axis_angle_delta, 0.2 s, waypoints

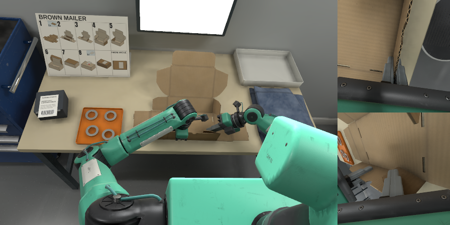R 515 -74 851, 1 70 -71, -1 -71 -70, 0. L 489 66 837, 2 -1 -100, -100 1 -2, 3. Base. Camera 36 192 1733, 54 -8 -84, -2 -100 8

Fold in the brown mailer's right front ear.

right position: 0.9 -0.5 0.4; rotation: 0.67 0.11 0.73 0.1
left position: 0.0 0.0 0.0; rotation: 0.31 0.93 -0.21 0.3; gripper: 0.0
base: 0.0 0.0 0.0
